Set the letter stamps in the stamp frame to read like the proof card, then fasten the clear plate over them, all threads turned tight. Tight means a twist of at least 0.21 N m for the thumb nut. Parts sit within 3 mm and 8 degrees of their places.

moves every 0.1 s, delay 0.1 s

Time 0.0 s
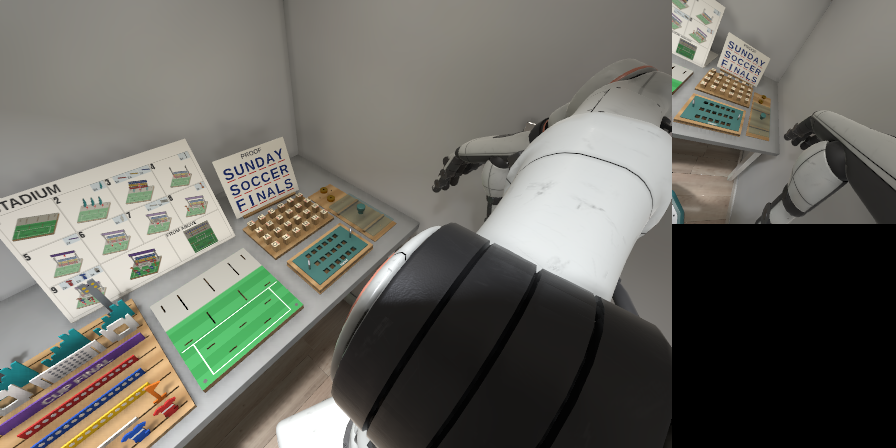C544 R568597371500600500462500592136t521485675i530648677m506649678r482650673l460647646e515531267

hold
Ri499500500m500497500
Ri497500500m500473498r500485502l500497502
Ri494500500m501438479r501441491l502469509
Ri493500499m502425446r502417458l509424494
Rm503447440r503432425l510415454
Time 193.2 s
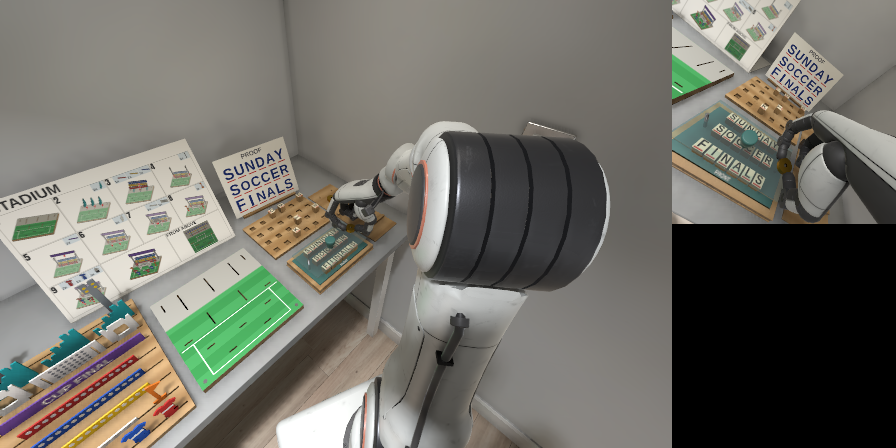C544 R511646401500600499428501570003t512548655i536583656m509563599r486558589l470558579e526531292

Rt509503498i494497498
Rt509504498i494496498
Rt509505498
Ri498495498
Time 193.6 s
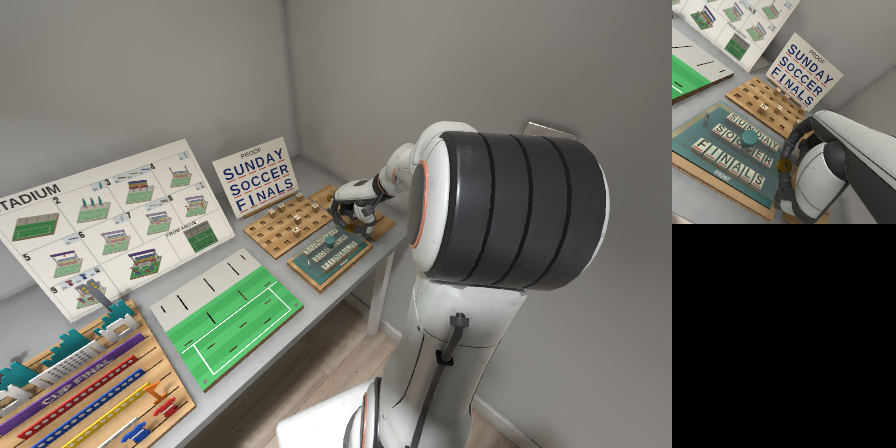C544 R511646401500600499428501570009t521545655i527586657m509563599r486558589l470558579e526531292

Rt503497500i499503500
Rt501495500i500506500
Rt498495500i501505500
Rt493498500i506502500
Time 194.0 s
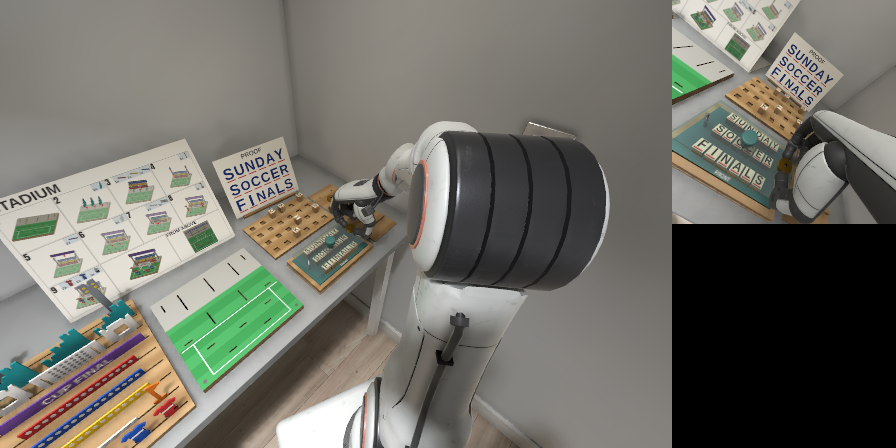C544 R511646401500600499428501570015t524541655i526591657m509563599r486558589l470558579e526531292

Rt487502500i511498500
Rt486506500i514495500
Rt490507500i510494500
Rt497507499i503493499
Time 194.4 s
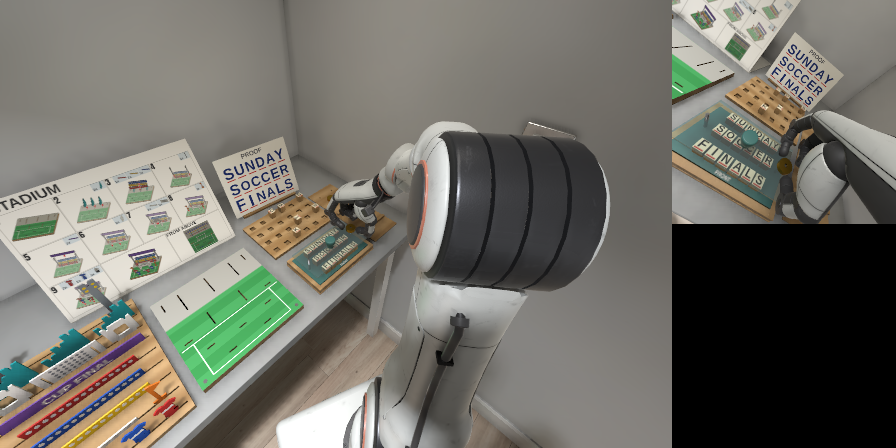C544 R511646401500600499428501570013t511542655i538590657m509563599r486558589l470558579e526531292

Rt503508498i497492498
Rt506508498i495492497
Rt506505499i496495498
Ri496497499
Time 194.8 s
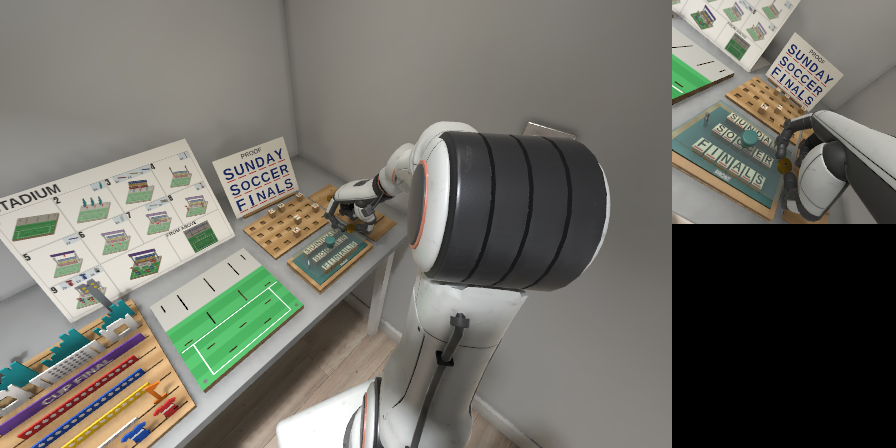C544 R511646401500600499428501570001t510550654i539581655m509563599r486558589l470558579e526531292

Rt506503499i495497499
Rt508502498i495498498
Rt509502498i494498498
Rt510503498i494498498
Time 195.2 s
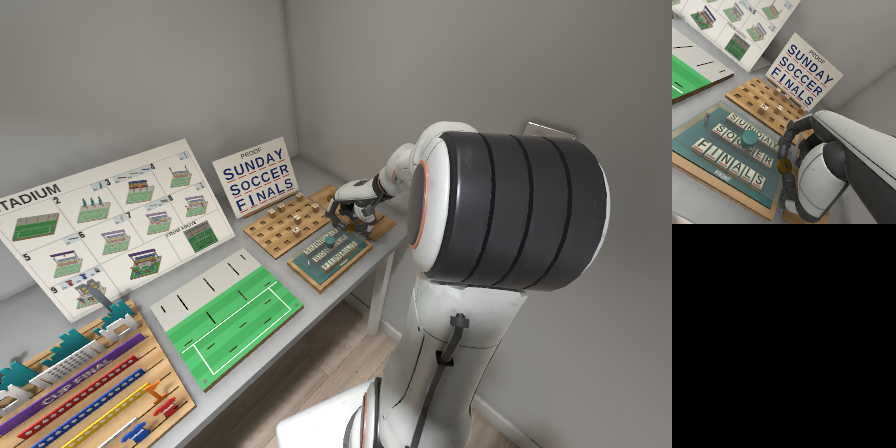C544 R511646401500600499428501570005t514547655i535584656m509563599r486558589l470558579e526531292

Rt509504498i494497498
Rt508505498i495496498
Rt507505498
Rt504498500i498502500
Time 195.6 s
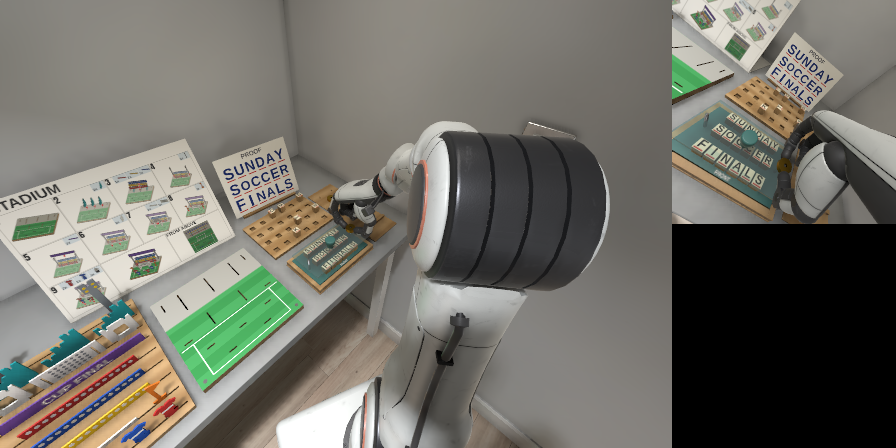C544 R511646401500600499428501570009t522545655i527587656m509563599r486558589l470558579e526531292

Rt502495500i499505500
Rt500495500i500505500
Rt495497500i504503500
Rt489501500i510499500
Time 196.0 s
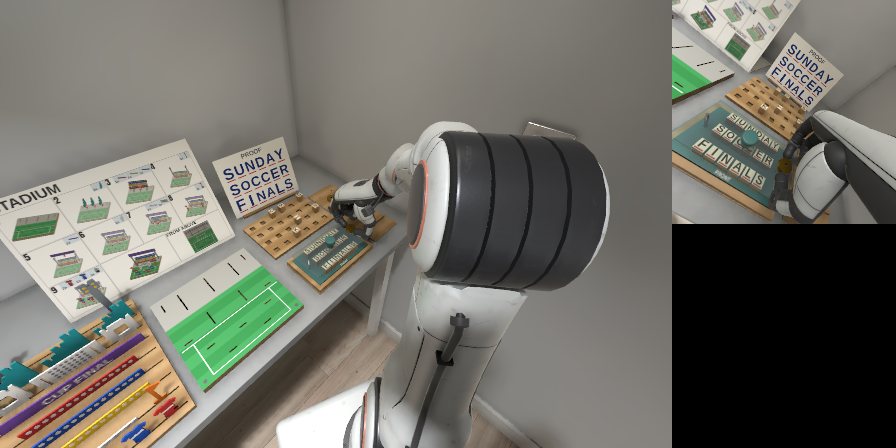C544 R511646401500600499428501570015t524540655i525591656m509563599r486558589l470558579e526531292

Rt486505500i514496500
Rt488506500i512494500
Rt494506499i505494499
Rt501507499i499493499
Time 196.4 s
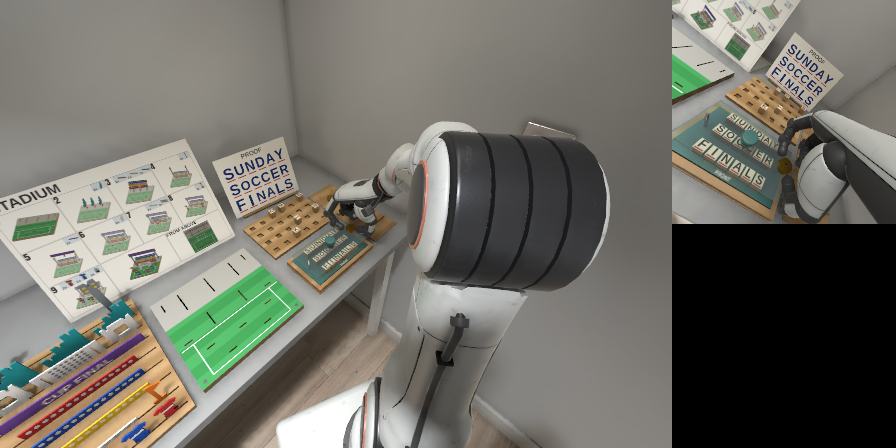C544 R511646401500600499428501570009t508545655i541587657m509563599r486558589l470558579e526531292

Rt505509498i495492498
Rt506506499i495493498
Rt506504499
Rt506503499i496497498
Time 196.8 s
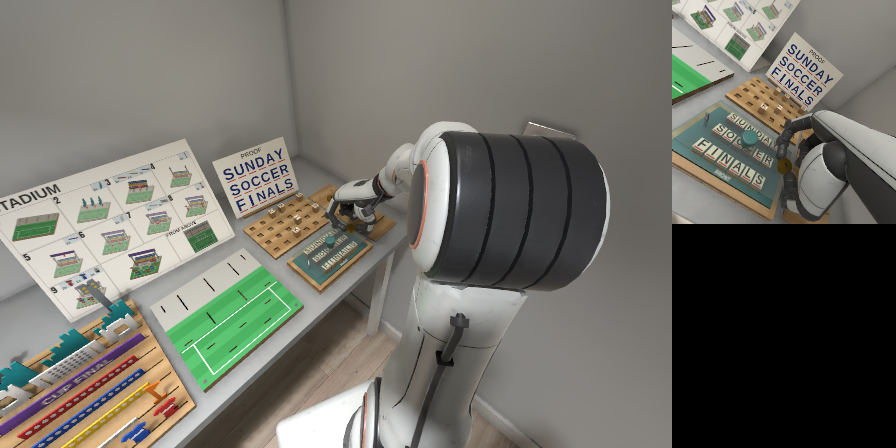C544 R511646401500600499428501570001t510550654i538582656m509563599r486558589l470558579e526531292

Rt507503498i495498498
Rt508503498i494498498
Rt509503498i494498498
Rt510503498i495497498
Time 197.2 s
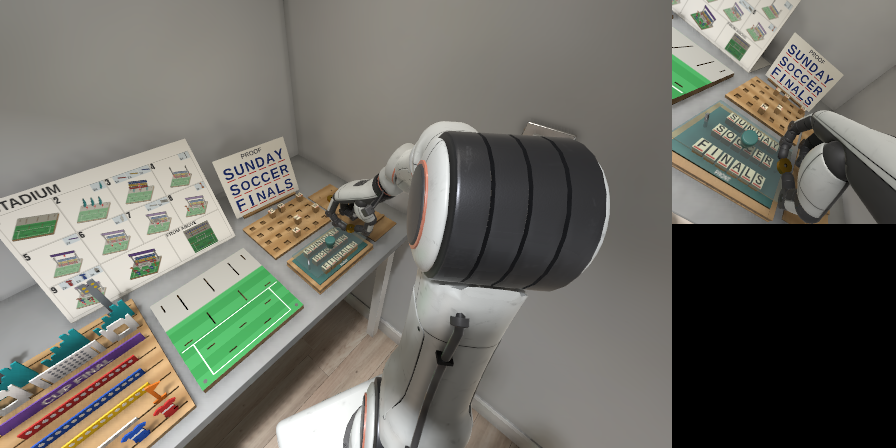C544 R511646401500600499428501570006t515547655i533585656m509563599r486558589l470558579e526531292

Rt509504498i495496498
Rt508505498i496495498
Rt504499500i497501500
Rt502497500i499504500
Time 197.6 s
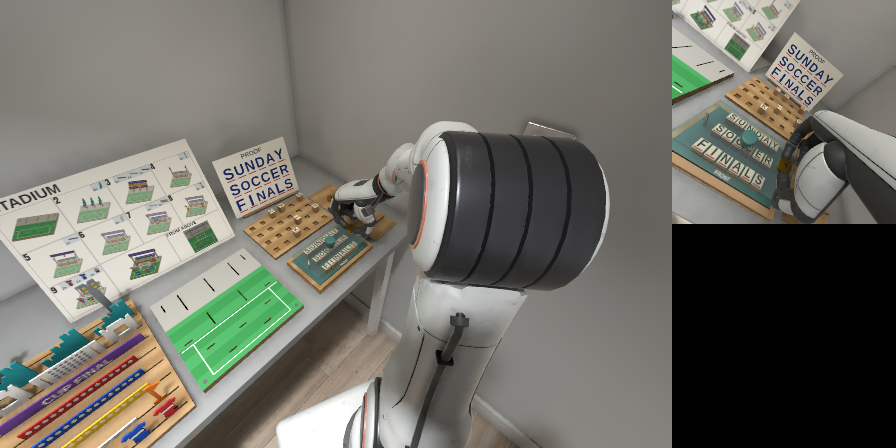C544 R511646401500600499428501570009t522544655i526587657m509563599r486558589l470558579e526531292

Rt501495500i500506500
Rt498496500i502504500
Rt492499500i508501500
Rt487503500i513496500
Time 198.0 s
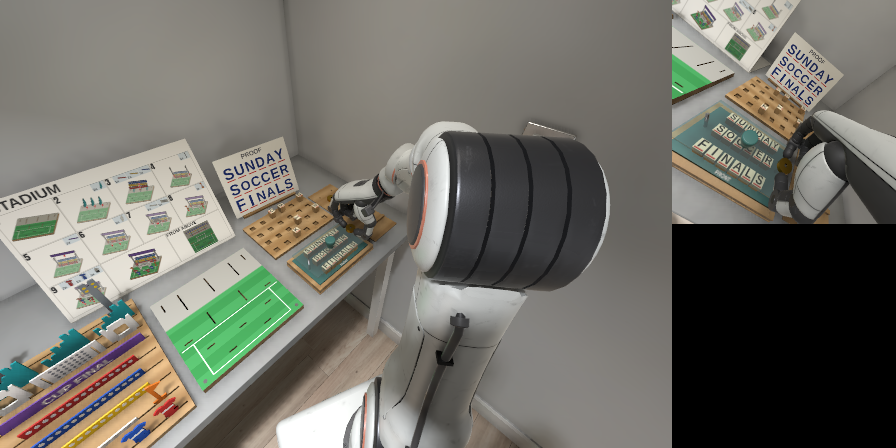C544 R511646401500600499428501570017t523540655i527593657m509563599r486558589l470558579e526531292

Rt486506500i513494500
Rt491506499i507494499
Rt498507499i501493499
Rt504508499i496492498
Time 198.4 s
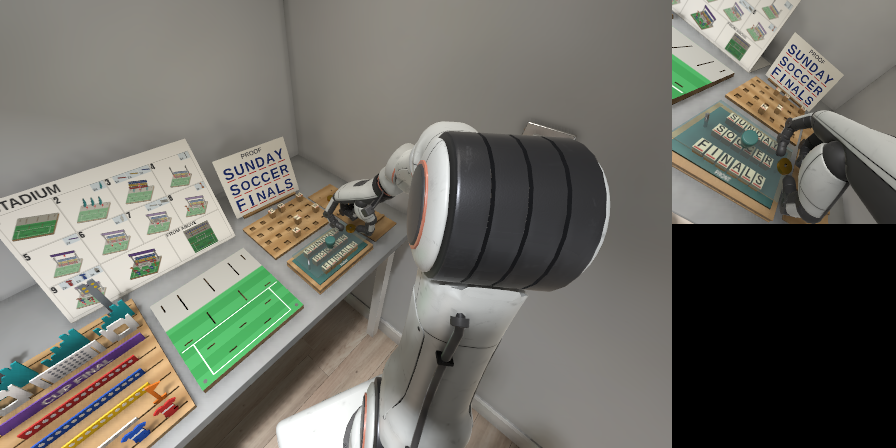C544 R511646401500600499428501570007t507546655i541586656m509563599r486558589l470558579e526531292

Rt506509499i495492498
Rt506505499i497496499
Rt506503499i497497499
Rt507503498i496497498
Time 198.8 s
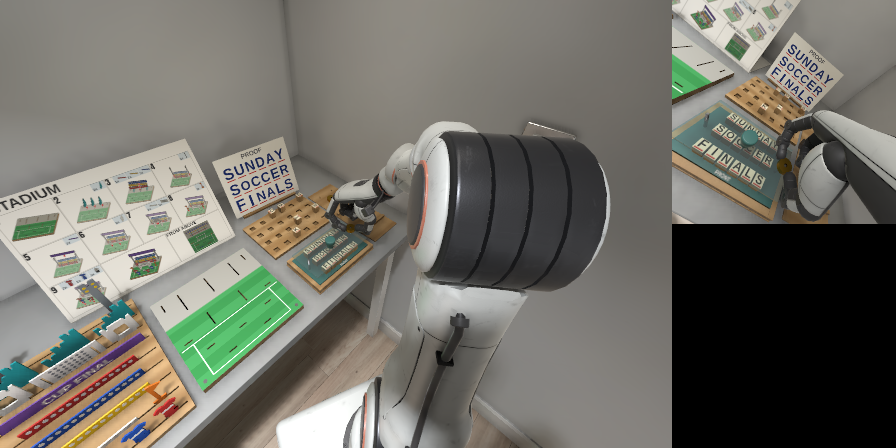C544 R511646401500600499428501570001t510550655i538582656m509563599r486558589l470558579e526531292

Rt508502498i495498498
Rt509503498i494498498
Rt510503498i494498498
R500500499t510504498i494497498
